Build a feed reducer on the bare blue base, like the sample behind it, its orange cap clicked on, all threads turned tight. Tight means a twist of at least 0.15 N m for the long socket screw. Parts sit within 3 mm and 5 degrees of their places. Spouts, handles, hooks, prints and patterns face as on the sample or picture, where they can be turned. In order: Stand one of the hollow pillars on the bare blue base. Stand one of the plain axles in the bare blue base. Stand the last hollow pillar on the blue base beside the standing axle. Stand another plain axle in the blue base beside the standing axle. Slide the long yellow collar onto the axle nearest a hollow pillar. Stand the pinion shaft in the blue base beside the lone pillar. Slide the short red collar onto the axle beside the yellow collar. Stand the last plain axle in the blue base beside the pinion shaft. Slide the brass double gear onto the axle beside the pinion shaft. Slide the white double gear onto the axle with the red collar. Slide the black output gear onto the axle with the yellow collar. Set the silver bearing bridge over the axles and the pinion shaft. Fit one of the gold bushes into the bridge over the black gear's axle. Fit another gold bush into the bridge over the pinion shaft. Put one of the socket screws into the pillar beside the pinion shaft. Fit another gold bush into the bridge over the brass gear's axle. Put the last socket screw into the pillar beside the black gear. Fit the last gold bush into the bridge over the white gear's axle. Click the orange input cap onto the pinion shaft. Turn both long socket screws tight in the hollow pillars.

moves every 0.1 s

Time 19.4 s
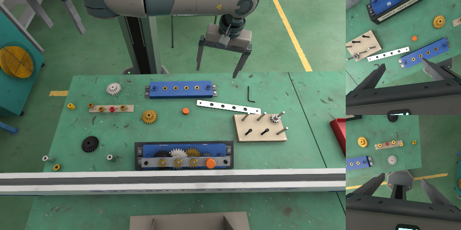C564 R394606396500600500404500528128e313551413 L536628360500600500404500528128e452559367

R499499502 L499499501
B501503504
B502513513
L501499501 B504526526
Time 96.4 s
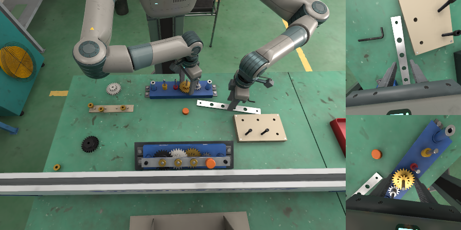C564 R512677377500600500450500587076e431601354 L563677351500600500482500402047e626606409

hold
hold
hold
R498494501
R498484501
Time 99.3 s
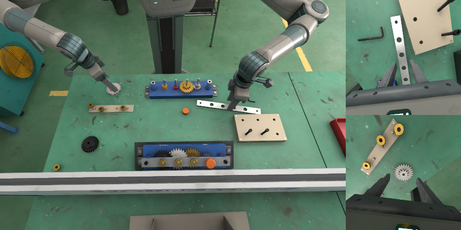C564 R416674382518598512442500581092e333591416 L562677351500600500482500402047e626606408

hold
hold
R501504501
R502510501500500501500
R502520501
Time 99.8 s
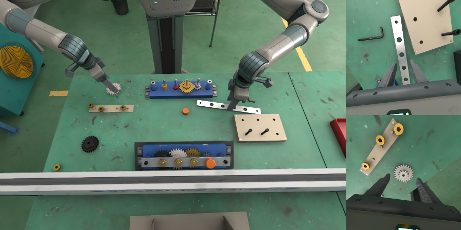C564 R416676382517598512442500581092e333591416 L562677351500600500482500402047e626606408

R502525501
R501523501e504505492
R501517501
R500509501
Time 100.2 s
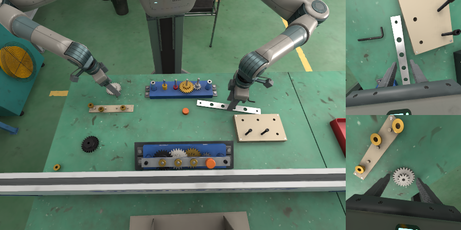C564 R417683382517598512442500581092e334593414 L562677351500600500482500402047e626606408

R500505501
hold
hold
R501499501
R501499501499500500460
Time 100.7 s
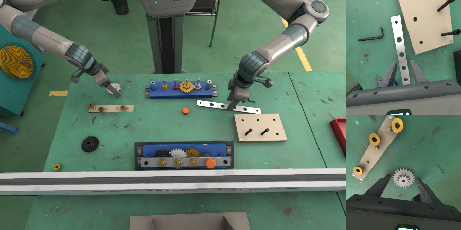C564 R417684382517598512442500581092e334593414 L562677351500600500482500402047e626606408

R501499501499500500460
R501499501500500500460
R500499501500500500490
R501494501500500500490
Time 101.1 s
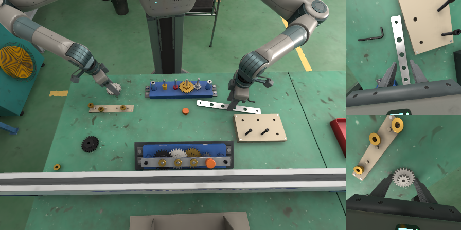C564 R417684382517598512442500581076e334593414 L562677351500600500482500402047e626606408

R503484501500501500490
R512473500
R526465499
R541462498500501500500
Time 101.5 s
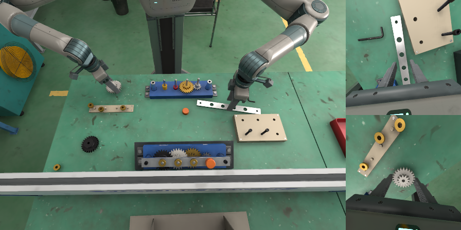C564 R418679382517598512443500582076e335592412 L562677351500600500482500402047e626606408

R553464498e528497450
R561468497500502500500
R565472497500502500500
R567475497500502500500
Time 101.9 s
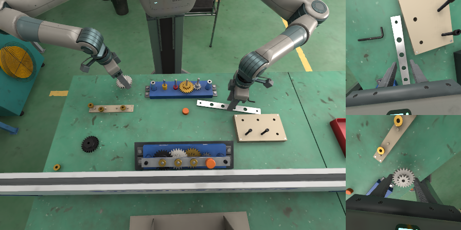C564 R438667381517598511444500583076e345592395 L562677351500600500482500402047e626606408

R567477497
R568478497500502500500e557496441
R568478497e561493445
R568478497500502499500e564490450
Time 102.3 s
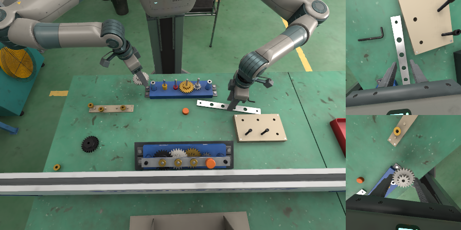C564 R460660380516598511446500584076e364591376 L562677351500600500482500402047e626606408

R568479497500502499500e566490455
R568481497500502499500e567492460
R568484496e570493465
R564491497500502500500e566496471 Le498500498
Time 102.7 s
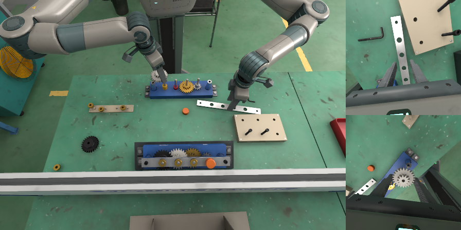C564 R482654379517598511448499585076e387587362 L562677351500600500482500402047e626606409

R557500498
R542510499
R525514499
R510514500
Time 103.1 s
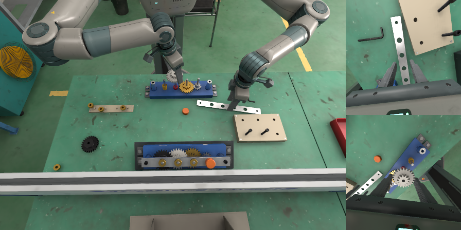C564 R499655378516598511449499586076e404588356 L563677351500600500482500402047e626606409

hold
hold
hold
R500500501
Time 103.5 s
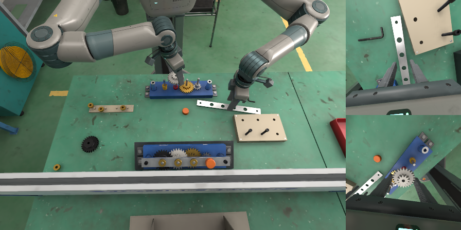C564 R499658378517598511449499586076e404590356 L562677351500600500482500402047e626606409

hold
hold
R499500501
R498501501
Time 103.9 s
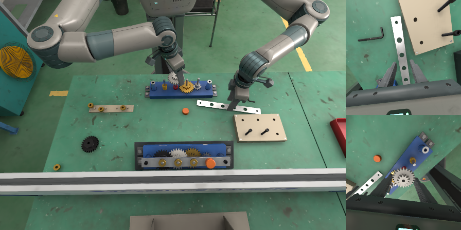C564 R499658378517598511449499586076e405590356 L563677351500600500482500402047e626606409

R498503501
R498506501500501499500
R499509501
R499512501
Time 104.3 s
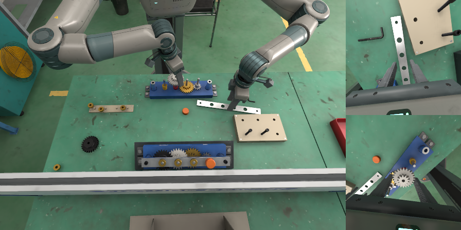C564 R499660378517598511450500586076e404592356 L563677351500600500482500402047e626606409

R500516501
R500520501
R500523501
R499523501
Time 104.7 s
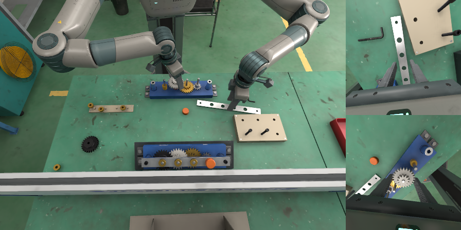C564 R499666378518598511450500586076e404596357 L563677351500600500482500402047e626606409

R499519501
R499515501499500500500
R500511501
R500509501
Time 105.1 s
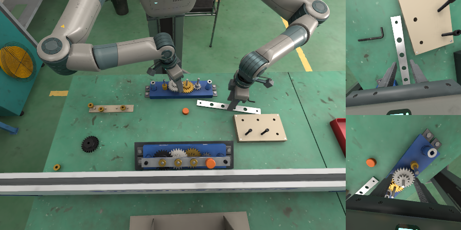C564 R499672378518598510450500586076e404600357 L563677351500600500482500402047e626606409

R500506501
hold
hold
hold
R499500501500500500516
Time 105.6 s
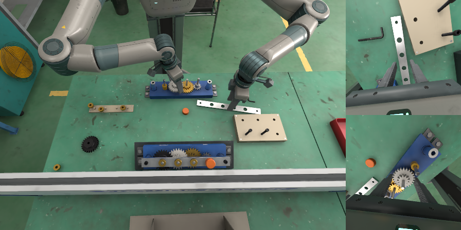C564 R499673378518598510450500586076e404601357 L563677351500600500482500402047e626606409

hold
hold
hold
R499494501
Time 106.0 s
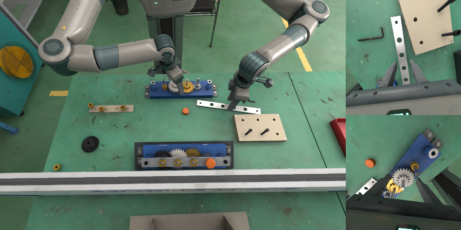C564 R499674378518598510450500586092e404601357 L563677351500600500482500402047e626606409

R499485501e501487498
R497471499500500501500
R494457497499501502500
R484450491
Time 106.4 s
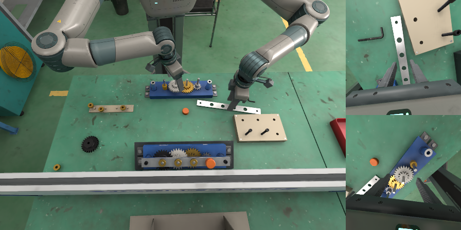C564 R498664377516598510450500587092e404595356 L563677351500600500482500402047e626606409

R472451483499501502500
R459462474499501502500
R450476467499502503500
R445490463499502503500
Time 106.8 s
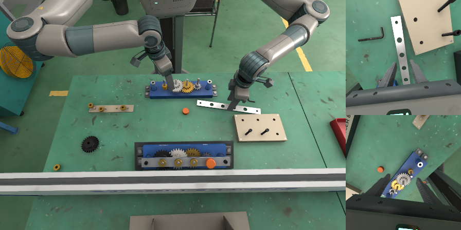C564 R485653368514599508451500587092e393586359 L563677351500600500482500402047e626606409

R444501462499502503500e455495521
R444507462498502503500e458500522
R443510462498501503500e462503522
R443512463498501503500e464503522
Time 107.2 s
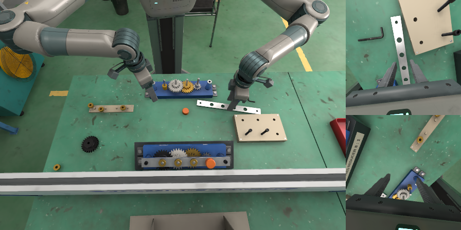C564 R467655355512599506453500588092e378586366 L562677351500600500482500402047e626606409

R443513463498501503500
R444513462498502503500
R444512462498502503500
R444512462498502503500
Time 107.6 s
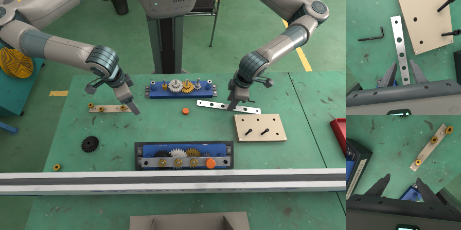C564 R449659342509599505455500589092e367587373 L562677351500600500482500402047e626606409

R444513462498502503500
R444513462498502503500
R444513463498502503500e489502510
R444512463498501503500
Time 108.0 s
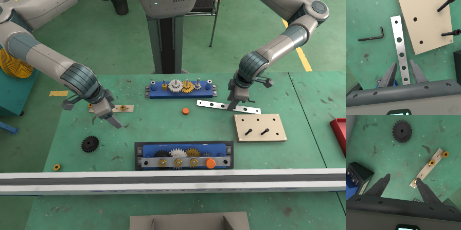C564 R431664328506600503456500590092e360589379 L562677351500600500482500402047e626606409

R444512463498501504500
R444513463498501504500
R445514463498502504500
R448514464498502503500
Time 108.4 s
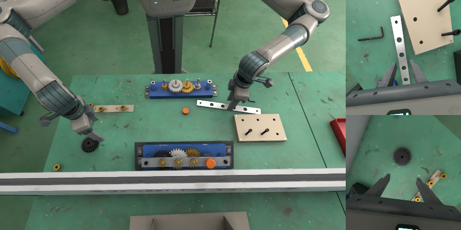C564 R413668316503600502458500591092e358589381 L562677351500600500482500402047e626606409

R454513468498502503500
R464513476
R476513485498501502500
R487510492
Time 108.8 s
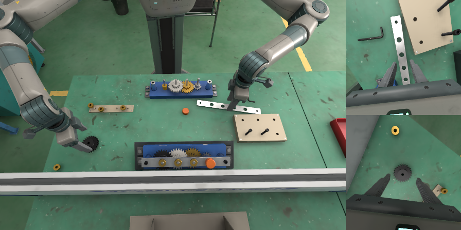C564 R401673307501600501459500591092e359592381 L562677351500600500482500402047e626606409

hold
hold
hold
R501499501
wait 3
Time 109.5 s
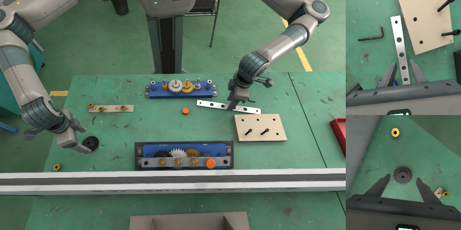C564 R400674307500600500459500591092e359592381 L562677351500600500482500402047e626606409

hold
hold
R501498501
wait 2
R502504500500499500500
R502510500500498500500
R502520500
R501525500
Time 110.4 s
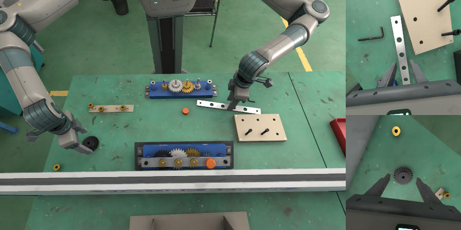C564 R401677306500600500458500591092e360594380 L562677351500600500482500402047e626606409

R501523501
R500516501
R500509501
hold
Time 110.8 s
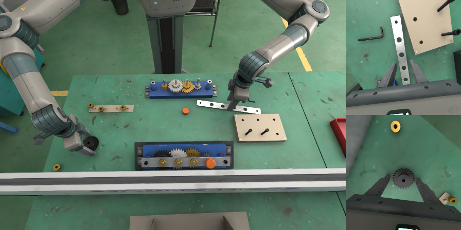C564 R401684306500600500458500591092e361597379 L562677351500600500482500402047e626606409

hold
hold
R501499501500500500460
R501499501500500500460
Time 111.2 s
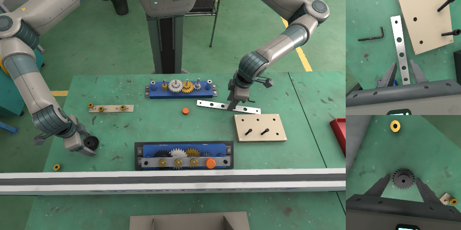C564 R401685306500600500458500591080e361597379 L562677351500600500482500402047e626606409

R501499501500500500460
R501499501500500500490
R501497502500500500490
R502489503500500500490e501494498
R505479505500499500500e500489498
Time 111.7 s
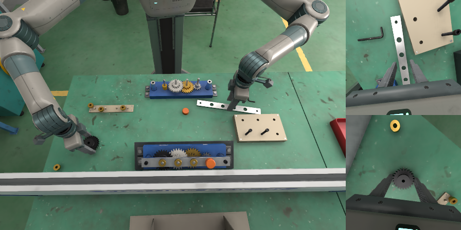C564 R401684306500600500457500591076e361597380 L562677351500600500482500402047e626606409

R516468513499498500500
R528463523499497500500 L501499502500500500500
R540463533500497500500
R548468539500496500500 L501499501
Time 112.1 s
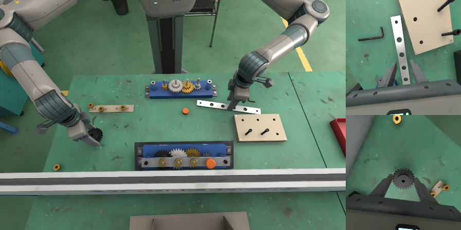C564 R410673314500600499455501589076e358592381 L562677351500600500482500402047e626606409

R552474543501496500500
R554479545501496500500
R554482546501496500500
R555483546500496500500e514495487
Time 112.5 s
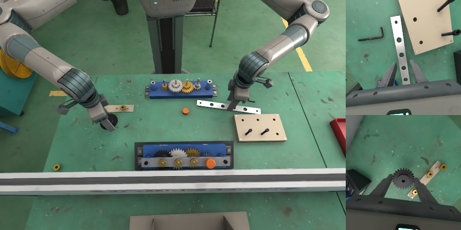C564 R427667328500600499451500587076e359589380 L562677351500600500482500402047e626606408

R555483546500496500500e516492485
R555483546501496500500
R555483546501496500500
R555484545501496500500
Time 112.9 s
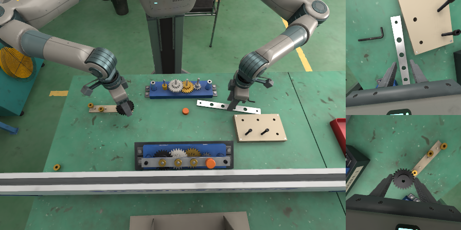C564 R444662343499600499447500585076e364587375 L562677351500600500482500402047e626606408

R555484545501496499500
R555484546501496499500
R555484546500496499500e543493473
R555485546500496500500e546492472
